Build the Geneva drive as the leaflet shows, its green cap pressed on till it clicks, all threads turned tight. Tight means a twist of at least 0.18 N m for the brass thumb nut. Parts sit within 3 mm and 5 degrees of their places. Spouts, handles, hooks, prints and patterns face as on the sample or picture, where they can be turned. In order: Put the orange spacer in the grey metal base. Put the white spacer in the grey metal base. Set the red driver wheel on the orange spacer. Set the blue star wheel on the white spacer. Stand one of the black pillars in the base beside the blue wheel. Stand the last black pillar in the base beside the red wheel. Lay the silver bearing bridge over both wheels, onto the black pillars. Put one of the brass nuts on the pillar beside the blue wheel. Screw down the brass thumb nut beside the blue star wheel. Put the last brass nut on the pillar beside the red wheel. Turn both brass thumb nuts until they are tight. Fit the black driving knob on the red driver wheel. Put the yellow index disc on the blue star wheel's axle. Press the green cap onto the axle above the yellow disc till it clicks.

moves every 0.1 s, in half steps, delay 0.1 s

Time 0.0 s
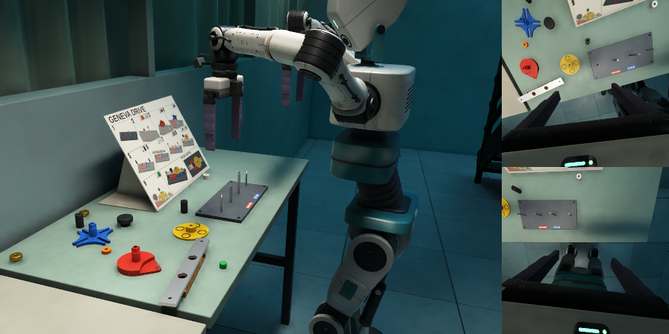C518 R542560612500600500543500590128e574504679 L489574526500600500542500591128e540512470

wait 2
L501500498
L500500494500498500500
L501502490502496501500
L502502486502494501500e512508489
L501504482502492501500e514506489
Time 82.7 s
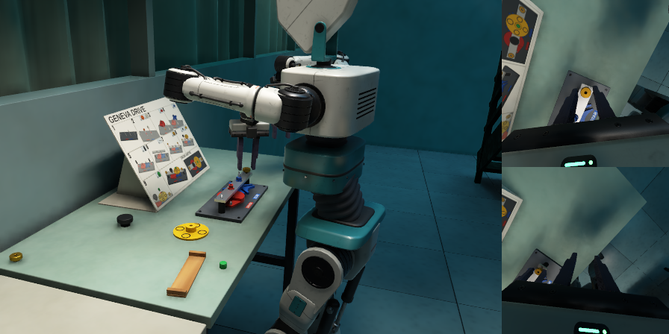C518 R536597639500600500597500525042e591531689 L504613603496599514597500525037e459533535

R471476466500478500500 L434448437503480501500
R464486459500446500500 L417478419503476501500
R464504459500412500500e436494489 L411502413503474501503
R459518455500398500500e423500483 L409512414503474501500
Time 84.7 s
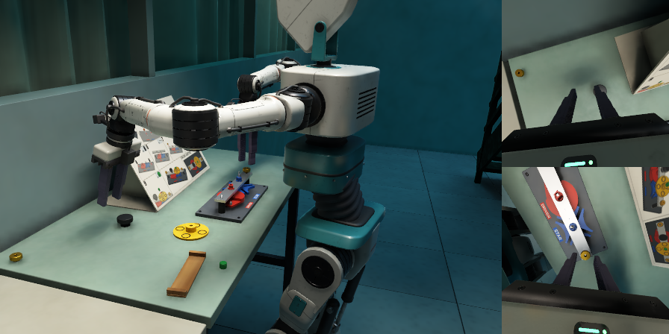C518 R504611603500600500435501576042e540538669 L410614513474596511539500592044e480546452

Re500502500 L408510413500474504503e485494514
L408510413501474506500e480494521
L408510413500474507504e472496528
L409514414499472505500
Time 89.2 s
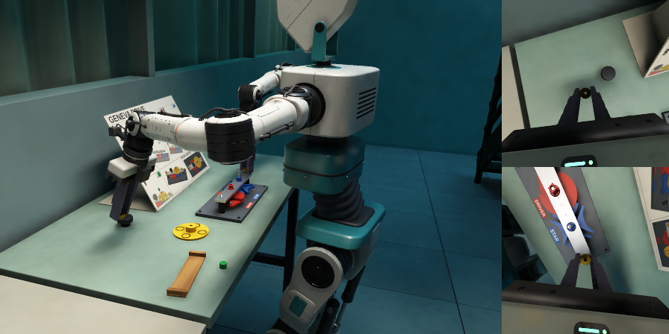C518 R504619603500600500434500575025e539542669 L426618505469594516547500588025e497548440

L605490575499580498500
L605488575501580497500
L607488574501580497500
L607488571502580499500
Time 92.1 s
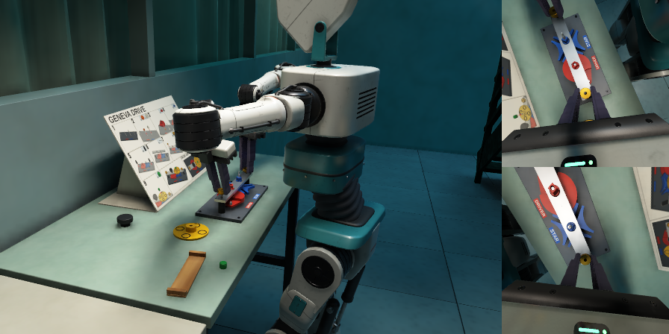C518 R504619603500600500434500575025e539542669 L487616546517594530586501449025e481547451

L500504496
L500502496
hold
hold
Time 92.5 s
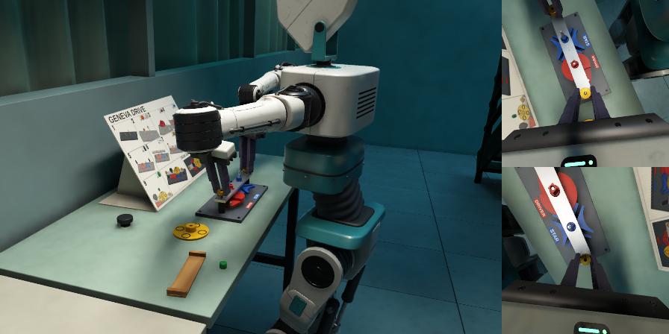C518 R504619603500600500434500575025e539542669 L487617546517594530586501449025e482547450

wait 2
L500502500
hold
L501500502
L501500502
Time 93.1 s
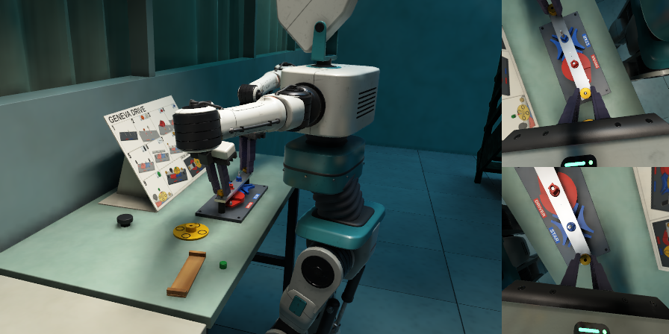C518 R504619603500600500434500575025e539542669 L487617546517594530586500449025e481547451

L500500500
hold
hold
L500506500
L500510500
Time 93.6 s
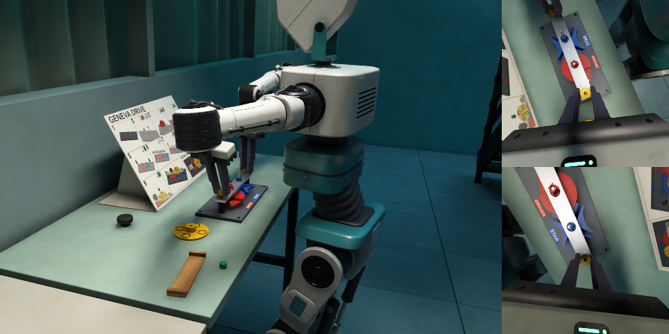C518 R504619603500600500434500575025e539542669 L487617546517594530586500449025e481547451

hold
hold
L500500500
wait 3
L500500500500500500510
hold
hold
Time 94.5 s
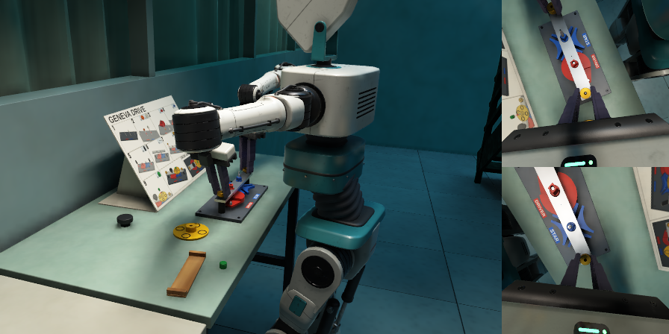C518 R504619603500600500434500575025e539542669 L487618546517594530586500449025e481547451

hold
L498500501498486501500
L496502500497474499500
L496502500
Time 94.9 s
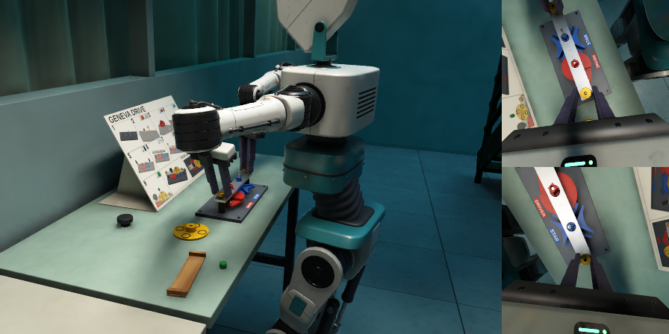C518 R504619603500600500434500575025e539542669 L487618546515594530589500455035e481547451

L498500501500494500500
hold
hold
R500500500500508500500 L500500500500500500507
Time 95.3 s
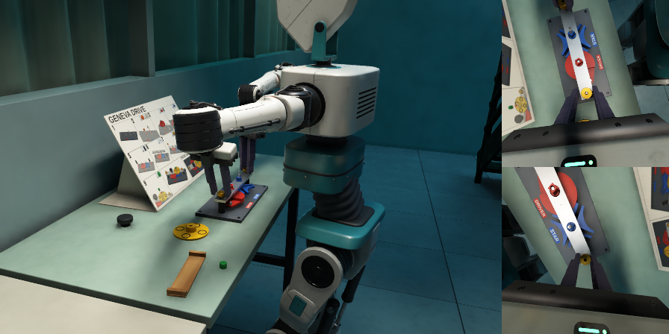C518 R504619603500600500434500575025e539542669 L487618546514594531592500460035e481547451

R500500500500548500500
R500500500500592500500
R499500498500610500500
R499500498500614500500
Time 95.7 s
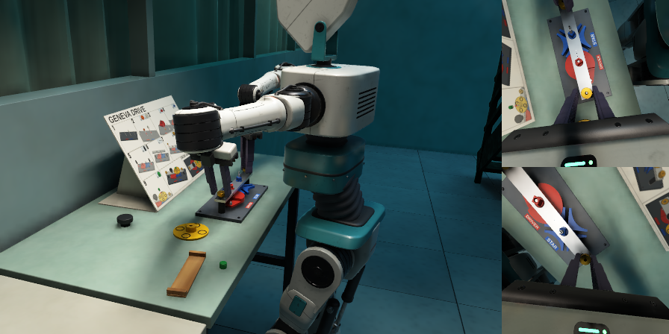C518 R504619603500600500465500594025e539542669 L487618546514594531592500460035e481547451

R500500500500614500500
R500500500500614500500e500494500
R500500500500614500500
R500500500500614500500
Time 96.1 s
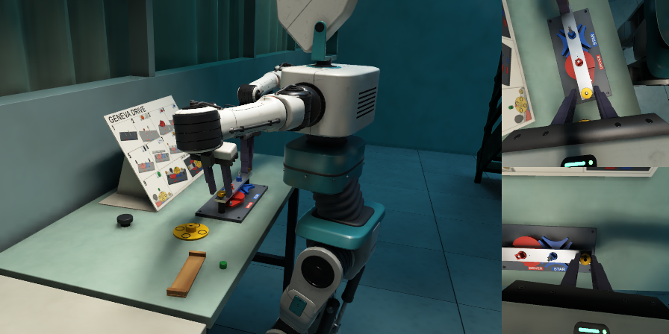C518 R504619603500600500549500587025e539542669 L487618546514594531592500460042e481547451

R500500500500614500500
R500500500501614502500
R500500500501614502500
R500500500500614500500e498498497
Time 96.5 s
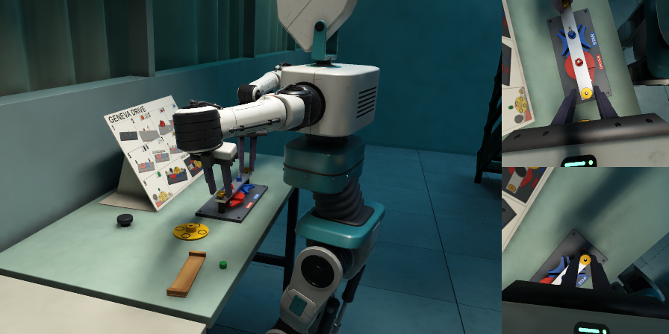C518 R504619603500600500598500518025e539543669 L487618546514594531592500460042e481547451

R500500500500614500500
R500500500501614502500
R500500500501614502500
R500500500500614500500e497496495
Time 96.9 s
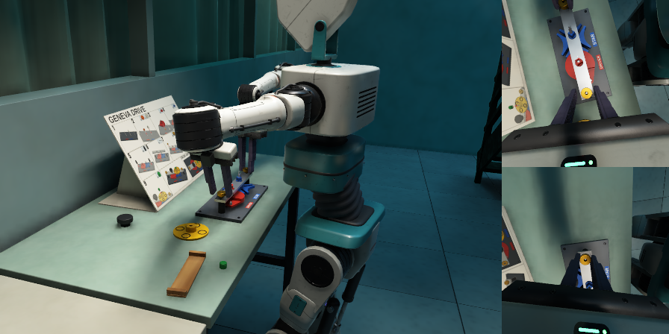C518 R504619603500600500577500437025e539543669 L487618546514594531592500460042e481546451

R500500500500614500500
R500500500503614501500
R500500500502614499500
R500500500500614500500
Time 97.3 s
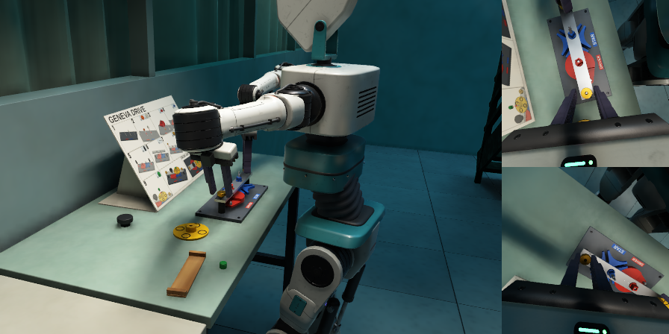C518 R504619603500600500501500400025e539542669 L487618546514594531592500460042e481546451

R500500500502614499500e499492498
R500500500502614499500
R500500500502614499500
R500500500500612500510
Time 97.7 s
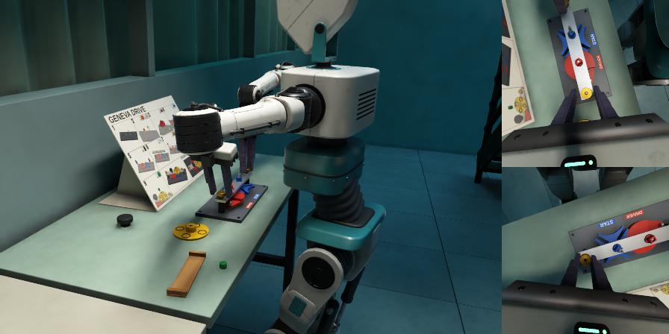C518 R504619603500600500424500435025e539542669 L487618546514594531592500460042e481548451

R500500500500602500500
R500500500502584499500
R500500500502548499500
R500500500500516500500
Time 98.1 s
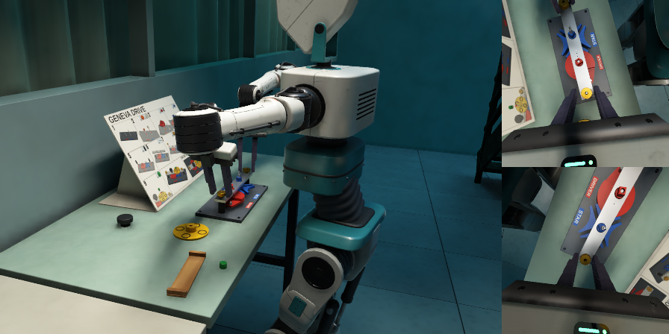C518 R504619603500600500400500505035e539542669 L487618546514594531592500460042e481548451

hold
hold
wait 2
R498502501 L498500501 B499500500
R493502504 L493500504 B496500500
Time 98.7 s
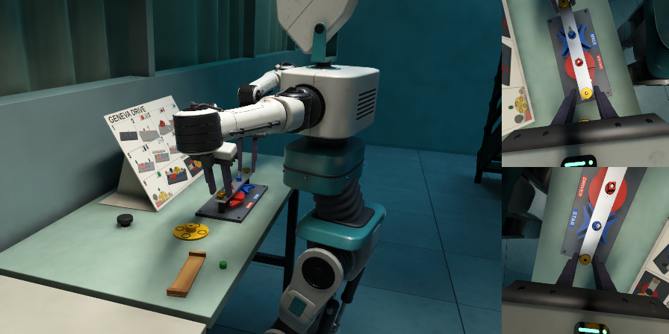C518 R504619603500600500401500512035e539542669 L487618546514594531592500460042e481548451

R488500507 L488500507 B493500500
R485498509 L485500509 B490500500
R481500511 L481500511 B488500500
R481500511 L481500511 B488500500
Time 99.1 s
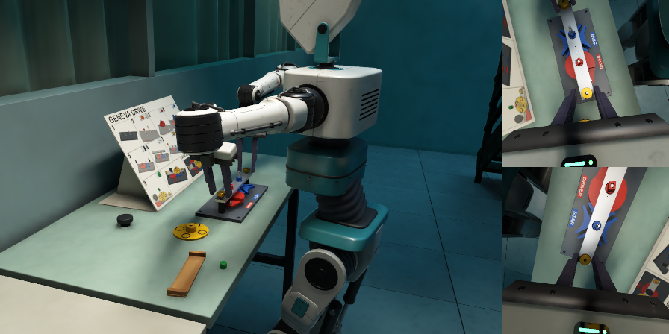C518 R504619603500600500401500512035e541542668 L487618546514594531592499460042e482548451

R483500510 L483500510e488492512 B490500500
R486500508 L486500508 B493500500
L493502504 B496500500
hold
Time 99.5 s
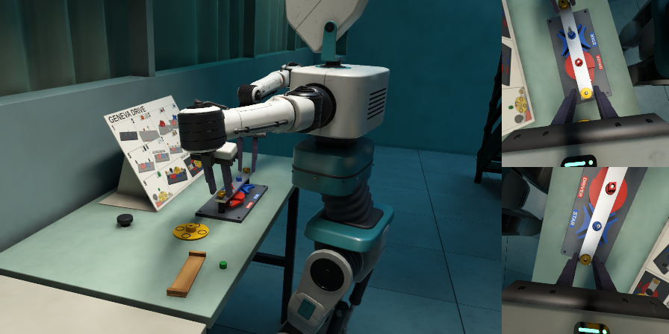C518 R504619603500600500401500512035e545542665 L487618546514594531592500460042e483546451

hold
hold
R500500500500450500500 L499502498481486507496
R500500500500402500500 L500504496462470514493
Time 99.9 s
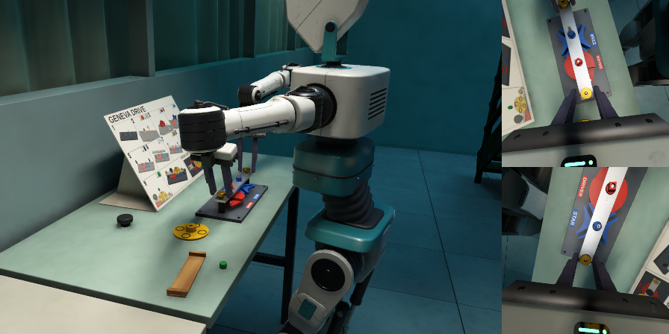C518 R505619603500600500400500507035e545542665 L487619546513595529592499462042e481546454

R499502503499386498500 L498504497457468514500
R500500500499384498500 L498502497461466509500
R499500498500384500500 L501500497476438503500
R500500500500384500500 L502500499491408501500e488496523
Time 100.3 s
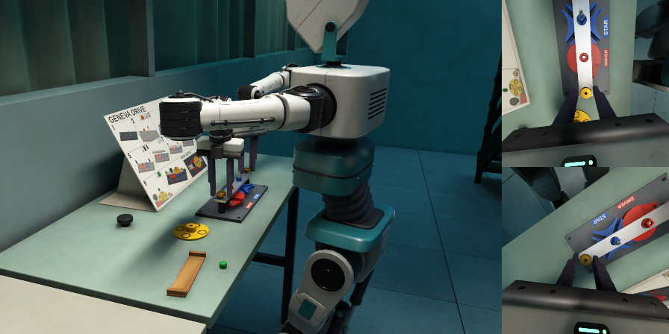C518 R505619603501600500431500428035e545543665 L487619545501600501599499489035e468545472

R500500500500384500500e499492498 L501500497500396500500
R500498500500384500500 L500500500502396499500
R500500500500384500500 L500500500500394500500
R500502500499382498500 L500500500500394500500
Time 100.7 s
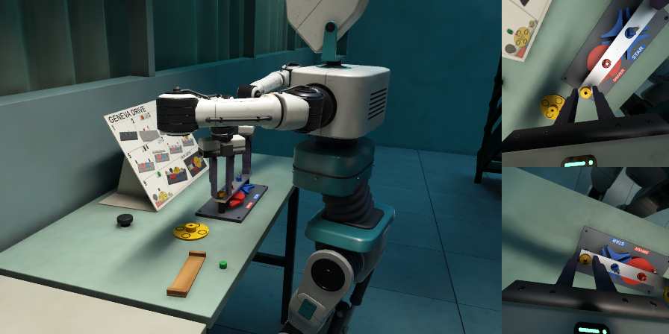C518 R504619603500600501501501400035e545542665 L487619545500600500584500554035e468544472

R500500500499382498500 L501500502500394500500
R500500500498384501500 L500500500500394500500e500498500
R500500500498384501500 L500500500500394500500
R500498500500384500500 L500500500500396500500
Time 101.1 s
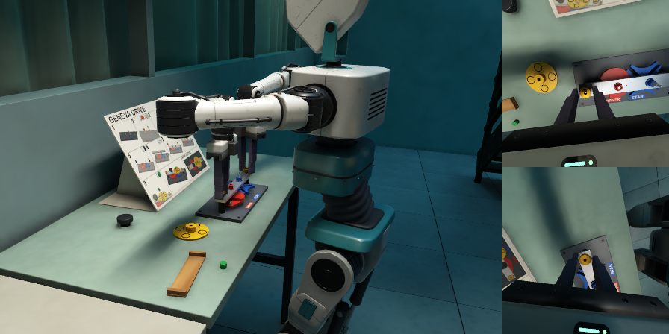C518 R505619603500600500585500447035e546543665 L487619545500600500509500600035e468545473

R500498500500384500500e499492498 L500500500502396499500
R500500500499384498500 L500500500502402499465
R500500500500384500500 L502500499500438500500
R500502500500384500500
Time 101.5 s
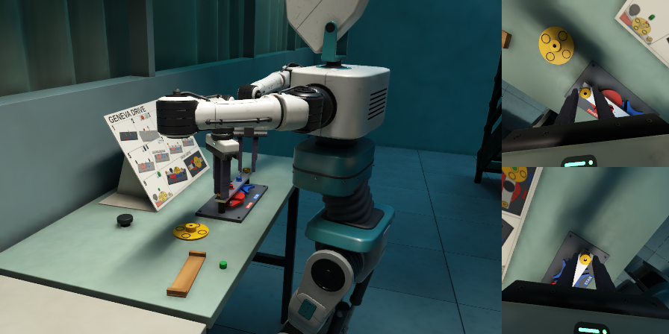C518 R504619603500600500598500522035e546543665 L487619545500600500444500583035e468545472

R498500501502384499500
R498500501502384499500 L500500500500500500500
R500500500499384498500
R500500500499384498500
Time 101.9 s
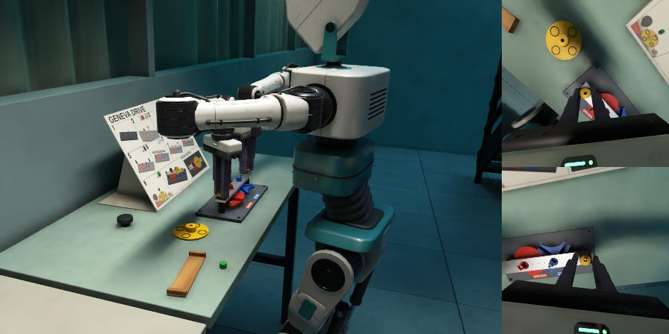C518 R504619603500600500534500594035e546544665 L487619545500600500436500577025e468545472

R500500500500384500500e500496500
R500500500500386500465
R500500500500398500500
R500500500500418500500
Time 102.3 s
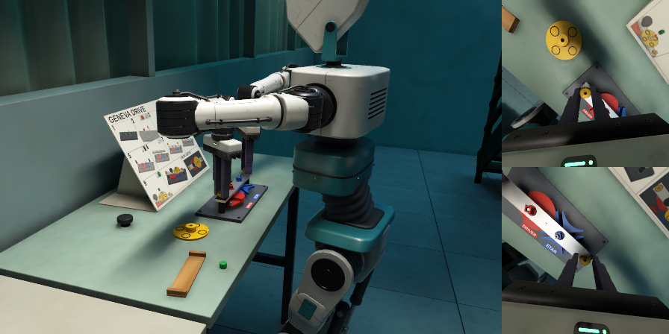C518 R504619603500600500459500591035e546543665 L487619545500600500436500577025e468545472

R500500500500452500500
hold
hold
hold
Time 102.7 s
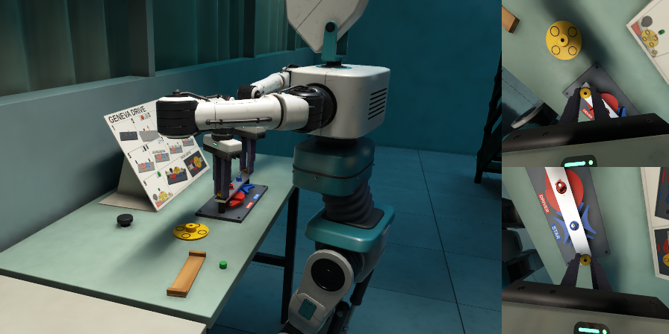C518 R504619603500600500427500569025e546544665 L487619545500600500436500577025e468545472

hold
hold
R500500500500550500500 L500500500500548500500
R500500500500600500500 L500500500500596500500
R500500500500614500500e499494498 L500500500500610500500e501494497
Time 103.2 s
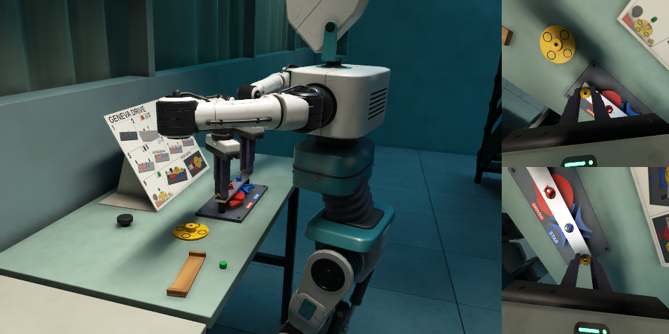C518 R504619603500600500457500591025e546544665 L487619545500600500468500595025e468546472

R500500500500616500500 L500500500500610500500
R500500500501616502500 L500500500500612500500
R500500500501616502500 L500500500500612500500
R500500500500616500500 L500500500500612500500e500494500
